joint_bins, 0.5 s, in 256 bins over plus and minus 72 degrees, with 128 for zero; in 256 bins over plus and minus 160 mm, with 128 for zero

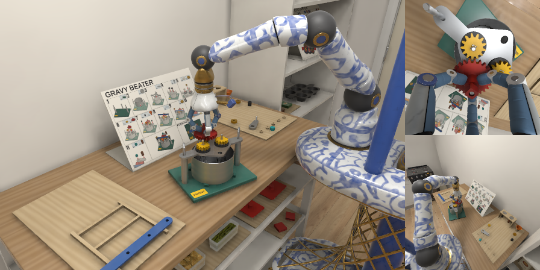R joints -72 42 -38 79 26 70 -52, 414 399 1037, -1 -2 -100, 12 99 -2, 19, tips 0 -19 132, 15 8 132, -14 8 132. Torso joints 585. Base. Camera -200 1094 1526, 59 -65 -47, -74 -67 0

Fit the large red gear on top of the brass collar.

128 129 128 129 129 127 128 7 128 128 128 128 128 128 128 128 128 128 128 128 128
